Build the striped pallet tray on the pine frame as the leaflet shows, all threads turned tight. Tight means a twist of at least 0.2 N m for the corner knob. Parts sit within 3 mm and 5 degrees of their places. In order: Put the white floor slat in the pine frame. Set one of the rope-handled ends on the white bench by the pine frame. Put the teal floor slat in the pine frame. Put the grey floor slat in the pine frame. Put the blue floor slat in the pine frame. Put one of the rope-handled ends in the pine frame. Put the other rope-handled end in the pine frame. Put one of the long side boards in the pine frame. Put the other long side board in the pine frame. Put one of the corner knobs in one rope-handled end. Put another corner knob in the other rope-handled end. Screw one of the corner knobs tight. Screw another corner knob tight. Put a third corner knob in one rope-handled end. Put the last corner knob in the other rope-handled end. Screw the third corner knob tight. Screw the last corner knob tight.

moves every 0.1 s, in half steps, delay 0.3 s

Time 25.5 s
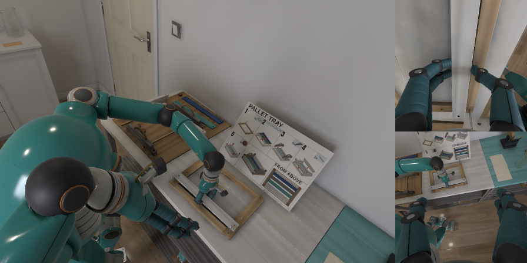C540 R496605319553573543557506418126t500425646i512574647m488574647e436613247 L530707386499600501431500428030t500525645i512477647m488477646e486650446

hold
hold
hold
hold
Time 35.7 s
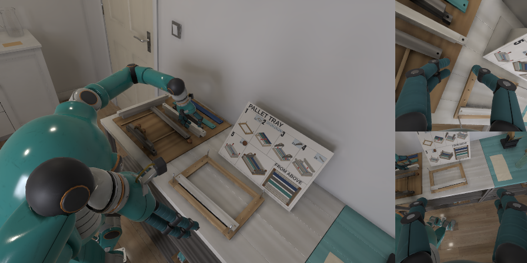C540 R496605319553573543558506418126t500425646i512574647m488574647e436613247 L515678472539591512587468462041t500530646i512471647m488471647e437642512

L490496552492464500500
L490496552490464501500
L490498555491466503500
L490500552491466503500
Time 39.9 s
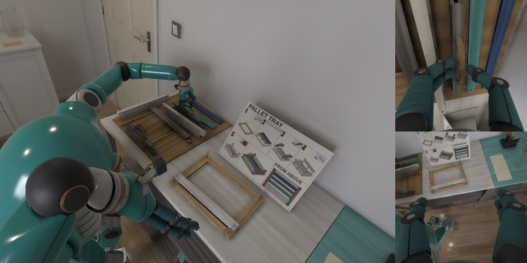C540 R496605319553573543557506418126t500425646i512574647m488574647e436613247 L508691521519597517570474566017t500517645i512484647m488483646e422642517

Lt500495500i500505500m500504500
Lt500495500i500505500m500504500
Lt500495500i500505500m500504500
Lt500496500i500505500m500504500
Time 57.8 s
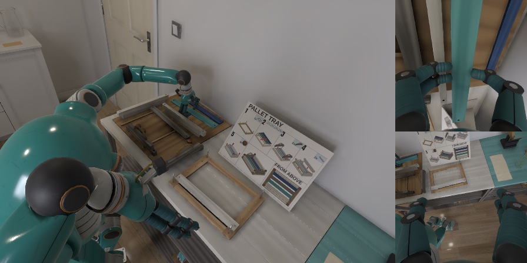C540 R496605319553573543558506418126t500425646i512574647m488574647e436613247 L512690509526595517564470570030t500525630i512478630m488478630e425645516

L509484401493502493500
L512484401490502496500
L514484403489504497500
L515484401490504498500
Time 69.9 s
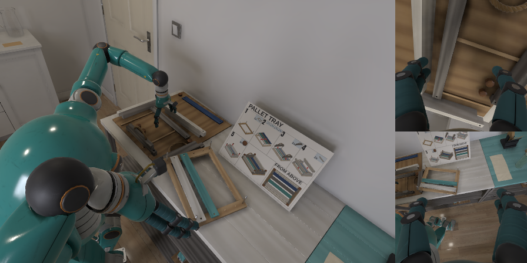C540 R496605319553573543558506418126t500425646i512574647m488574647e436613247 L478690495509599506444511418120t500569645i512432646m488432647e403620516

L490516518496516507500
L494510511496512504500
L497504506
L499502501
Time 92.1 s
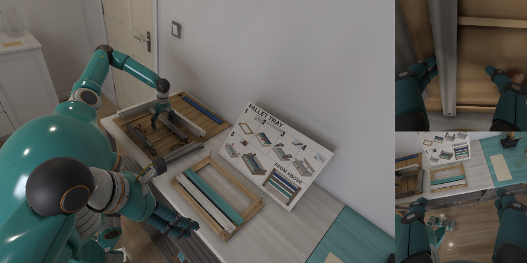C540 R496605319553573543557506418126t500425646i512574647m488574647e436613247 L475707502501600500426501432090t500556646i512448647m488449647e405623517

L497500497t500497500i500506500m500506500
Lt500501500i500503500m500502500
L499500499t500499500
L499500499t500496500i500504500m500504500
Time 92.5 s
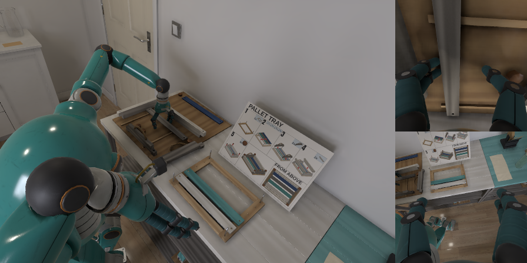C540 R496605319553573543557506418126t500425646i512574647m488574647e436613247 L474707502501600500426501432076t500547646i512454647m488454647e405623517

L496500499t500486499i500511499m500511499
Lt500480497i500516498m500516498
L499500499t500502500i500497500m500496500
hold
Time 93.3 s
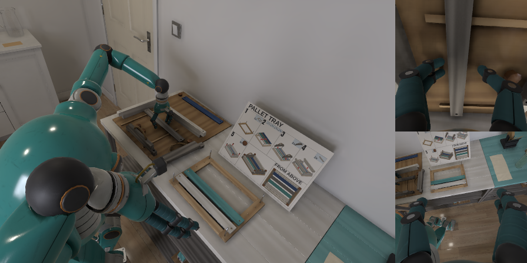C540 R496605319553573543557506418126t500425646i512574647m488574647e436613247 L474707501501600500426501432066t500542646i512459647m488459647e404623517

Lt500492491i500511484m500512484
Lt500488486i500511485
L501500501t500489491i500501499m500501499
L503500503t500492497i500502502m500502502
L504500501t500503501i500502497m500502497
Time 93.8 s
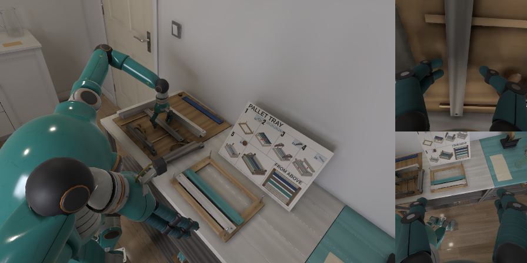C540 R496605319553573543557506418126t500425646i512574647m488574647e436613247 L474707501501600500426501432062t500541641i512462641m488462641e404623517

L504498501t500504500i500503494m500503494
L503498503501500501500t500502496i500501495m500501495
L503500503t500498498i500500499m500500499
Lt500490495i500506498m500506498
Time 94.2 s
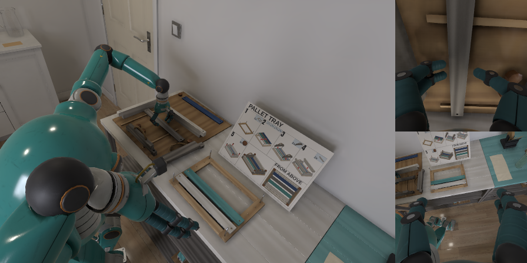C540 R496605319553573543557506418126t500425646i512574647m488574647e436613247 L474707501501600500426501432046t500531634i512468636m488468636e404623517

Lt500499500i500500499m500502499
L500508500500498500500t500495498i500505498m500505498
L500516500t500504500i500498500m500497500
L500518500m500497501
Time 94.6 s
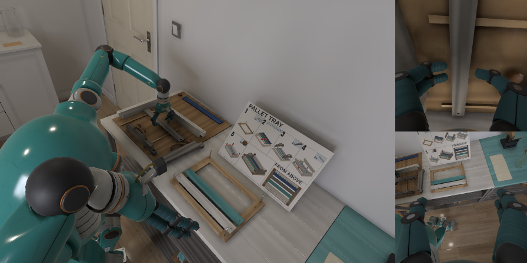C540 R496605319553573543557506418126t500425646i512574647m488574647e436613247 L475707502501600501426501432044t500531631i512470631m488470631e405623517

L500516500
L500512500
L500508500
L500504500
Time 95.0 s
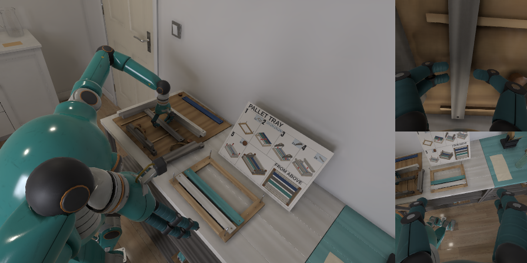C540 R496605319553573543557506418126t500425646i512574647m488574647e436613247 L475709502501600500427501432042t500530629i512471630m488471630e406624517

L500502500
hold
hold
Lt500493500i500505500m500505500
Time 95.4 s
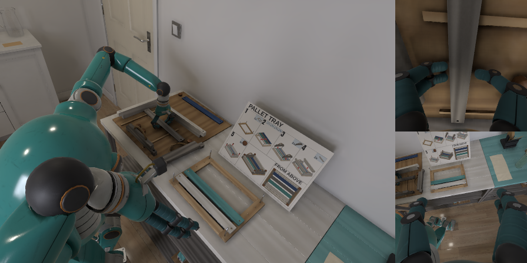C540 R496605319553573543557506418126t500425646i512574647m488574647e436613247 L475711502501600501427501432045t500532629i512470630m488470631e406625517

hold
Lm500505500
Lt500497500i500505500m500505500
Lt500503500i500505500m500505500
Lt500501499i500501500m500501499
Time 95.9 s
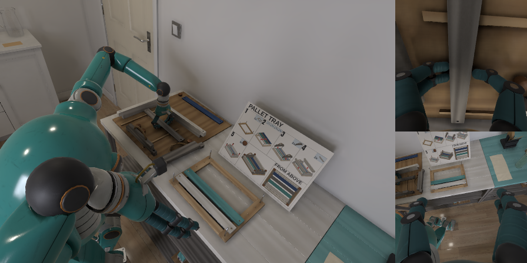C540 R496605319553573543557506418126t500425646i512574647m488574647e436613247 L475711502501600501427501432035t500526629i512474630m488473631e406625517

Lt500496497i500503498m500503498
Lt500491496i500504498m500505497
L500496500t500491497i500505498
L500488500t500491497i500507498m500508498
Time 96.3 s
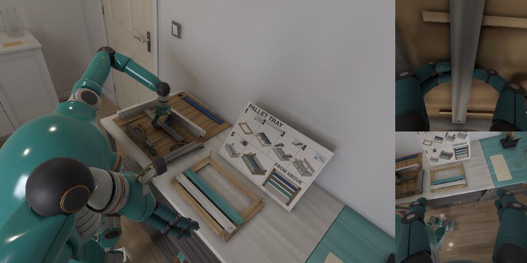C540 R496605319553573543557506418126t500425646i512574647m488574647e436613247 L475711502501600501427501432034t500528629i512476631m488476631e406625517

L500476500i500508498
L500470500
L501468501t500491497i500508497m500508497
L500472500
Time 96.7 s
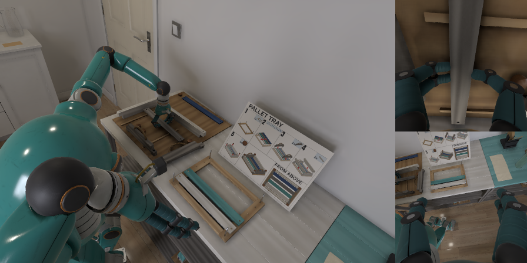C540 R496605319553573543557506418126t500425646i512574647m488574647e436613247 L475709502501600500427501432031t500525628i512476630m488477630e406625517

L500480500
hold
hold
hold
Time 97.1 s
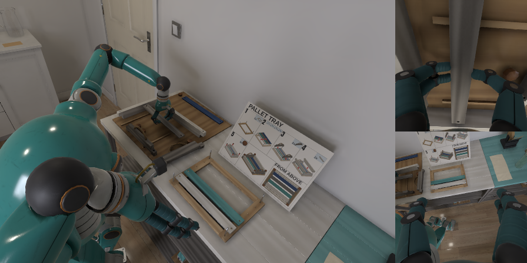C540 R496605319553573543557506418126t500425646i512574647m488574647e436613247 L475703502501600501427501432031t500525629i512477630m488477630e404622517

L504480496501500499500
L509462489504500496500
L523460466509500489500
L539468442511500480500
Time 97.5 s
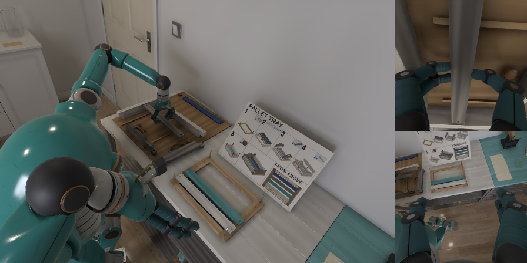C540 R496605319553573543557506418126t500425646i512574647m488574647e436613247 L475702502501600501427501432031t500525629i512477630m488477630e404622517

L552478427513502473500
L557486421513502470500
L559490420509500472500e558520499
L557490418503500475500e567520496
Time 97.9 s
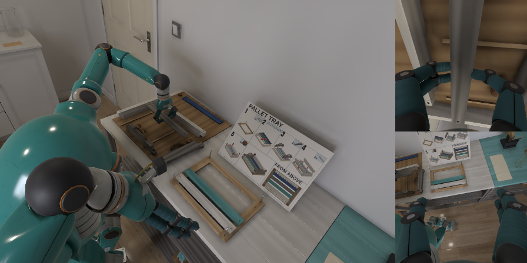C540 R496605319553573543557506418126t500425646i512574647m488574647e436613247 L481694493512599508428514432031t500525629i512477630m488477630e406621517

L559492417499502479500e572526494
L559496420496502484500e582532487
L560496421493502490500e581526482
L560498421492504494500
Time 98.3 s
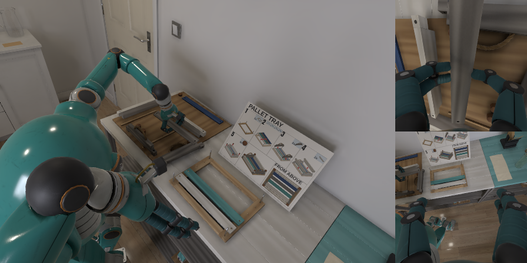C540 R496605319553573543557506418126t500425646i512574647m488574647e436613247 L495692474532594512432532434031t500525629i512477630m488477630e418626516

L562494420492502494500
L559502420490502496500
L562496420490502496500
L562498420492502497500
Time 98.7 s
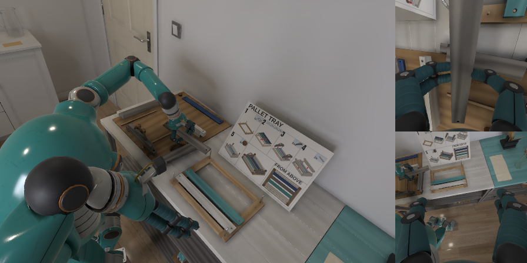C540 R496605319553573543557506418126t500425646i512574647m488574647e436612247 L508690456539592507433533434031t500525629i512477630m488477630e436632512

L562500420493502501500
L562504420494502508500
L562512420494502517500
L561520423494502525500
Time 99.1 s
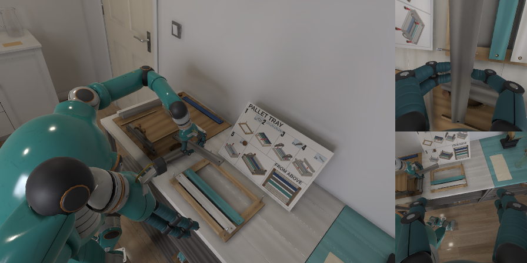C540 R496605319553573543557506418126t500425646i512574647m488574647e436612247 L521690438540592500433530432031t500525629i512477630m488477630e454638502

L559528426494502528500
L554532433494502531500
L550534442495502532500
L544534448495502530500
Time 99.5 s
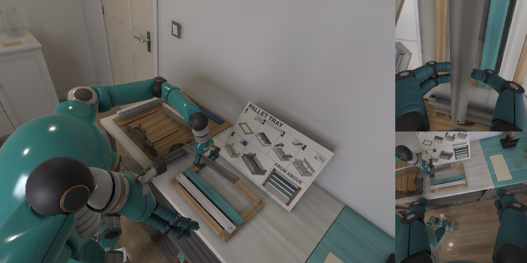C540 R496605319553573543557506418126t500425646i512574647m488574647e436612247 L534694420525597496428516432031t500525629i512477630m488477630e471641484

L537536458496500527500
L531536466496500521500
L521536476497500514500
L514530486500500508500
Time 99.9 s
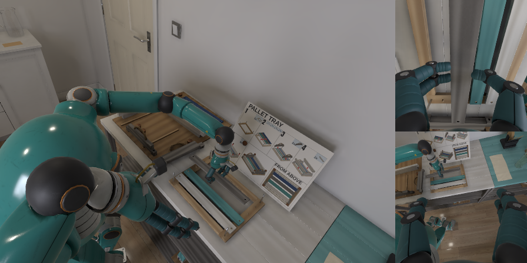C540 R496605319553573543557506418126t500425646i512574647m488574647e436612247 L544702407501600492426495433031t500525629i512477630m488477630e483644461

L509518494
hold
hold
hold
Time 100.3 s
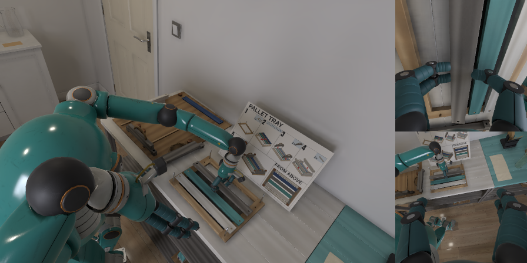C540 R496605319553573543557506418126t500425646i512574647m488574647e436612247 L547709402490599491426486434031t500525629i512477630m488477630e486647440

hold
L500500500
hold
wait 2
L500502500504498499500
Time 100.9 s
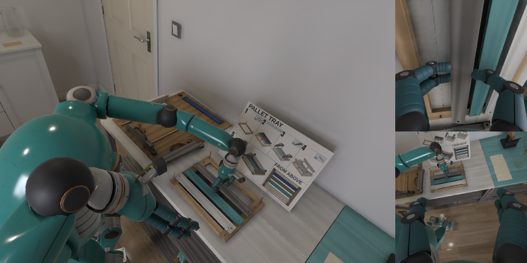C540 R496605319553573543557506418126t500425646i512574647m488574647e436612247 L548709402490599491427487434031t500525629i512477630m488477630e486647440

L500504500
L499504499503500500500
L500504500
L499502501t500492498i500509496
L499502501
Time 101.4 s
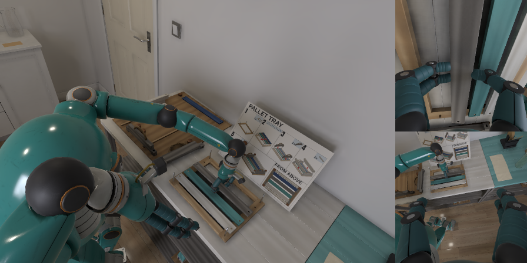C540 R496605319553573543557506418126t500425646i512574647m488574647e436612247 L548709402491599493427488433031t500525629i512477630m488477630e486647440

hold
L499502499
L500502497
L501504499
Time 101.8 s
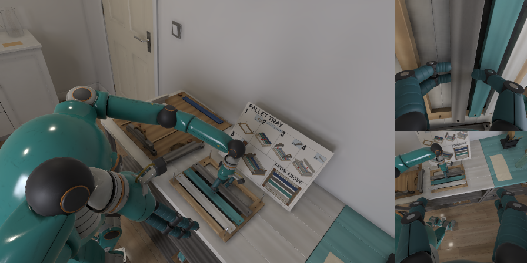C540 R496605319553573543557506418126t500425646i512574647m488574647e436612247 L547710402491599493427489433031t500525630i512477630m488477630e486647440

hold
L501506501
hold
L500508500
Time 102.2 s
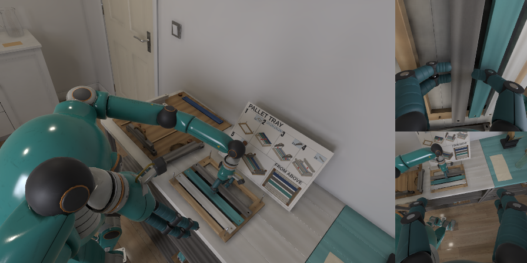C540 R496605319553573543557506418126t500425646i512574647m488574647e436612247 L547710402491599493427489433031t500525630i512478630m488477630e486647440

L499508499500500497500
hold
L500500500500500500500
hold
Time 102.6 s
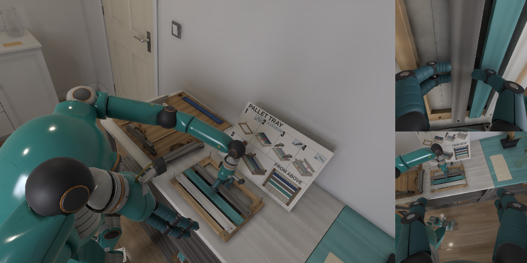C540 R496605319553573543557506418126t500425646i512574647m488574647e436612247 L547711402491599493427488433030t500525629i512477630m488477630e486647439

L499502499
hold
hold
hold
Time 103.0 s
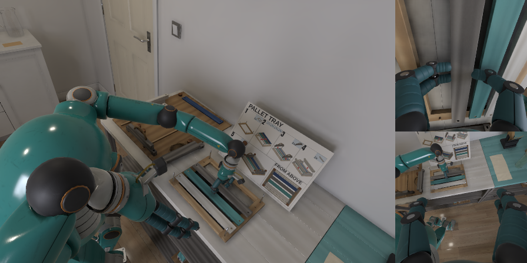C540 R496605319553573543557506418126t500425646i512574647m488574647e436613247 L547711402491599493427488433031t500525630i512478630m488477630e486647440

L497494497499500501500
L497488497496502504500
L500488500t500490496i500507497m500507498
L500496500499500501500
hold
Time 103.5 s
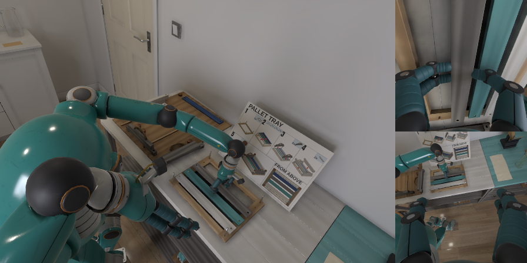C540 R496605319553573543557506418126t500425646i512574647m488574647e436613247 L547710402490599492427487433031t500525630i512478630m488477630e486647441

hold
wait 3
L501500501501500501500
L503502503500500503500
L504502501500500503500
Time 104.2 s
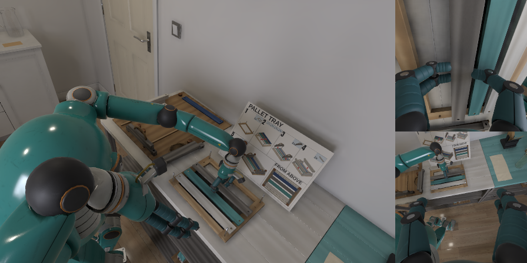C540 R496605319553573543557506418126t500425646i512574647m488574647e436612247 L547709402489599490427485433031t500525630i512477630m488477631e486647440

L503502500
L503502500
L500504503
L499502501499500499500
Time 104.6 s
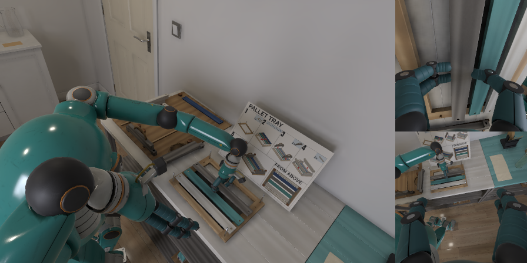C540 R496605319553573543557506418126t500425646i512574647m488574647e436612247 L547709402487599491427484433031t500525630i512477630m488477631e486647437

L497502500
L499502499
L500504497
hold
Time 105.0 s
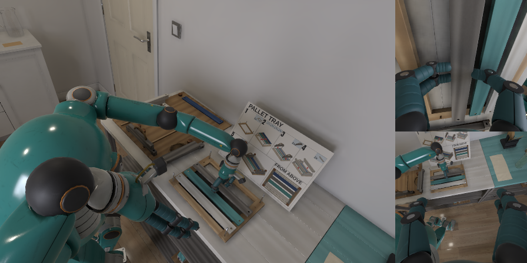C540 R496605319553573543557506418126t500425646i512574647m488574647e436612247 L547710403488599490427484433031t500525630i512477630m488477631e486647438

L500504500
L501504501
L501504501501500501500
hold
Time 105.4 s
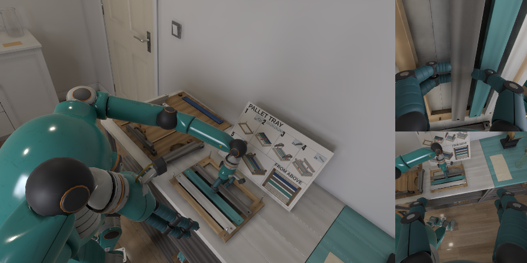C540 R496605319553573543557506418126t500425646i512574647m488574647e436612247 L547710402488599490427484433031t500525630i512477630m488477631e486647438

L500504500
L500506500501500501500
hold
L500506500
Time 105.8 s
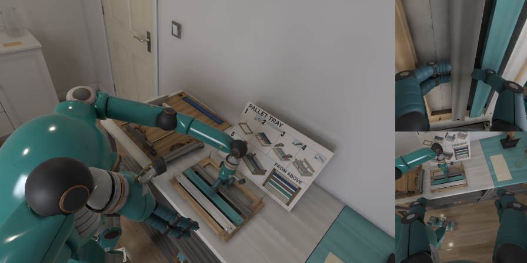C540 R496605318553573543557506418126t500425646i512574647m488574647e436612247 L547711402487599491427484433031t500525630i512477630m488477631e486647436

hold
L501506501
hold
hold
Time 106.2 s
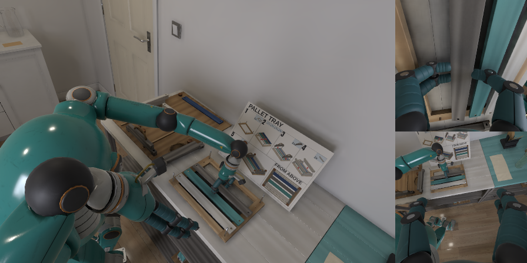C540 R496605319553573543557506418126t500425646i512574647m488574647e436612247 L547711402486599491427484433030t500525629i512477630m488477631e486647435

hold
L501504501501500499500
L500500500503500497500
L499494501
L501494501501500499500
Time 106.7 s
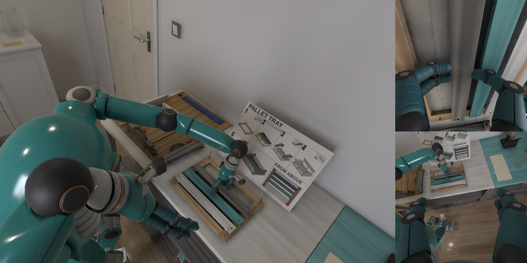C540 R496605319553573543557506418126t500425646i512574647m488574647e436612247 L547711402486599491427484433030t500525629i512477630m488477631e486647435

L503498500
L501502499500500497500
L499504501
L496504504
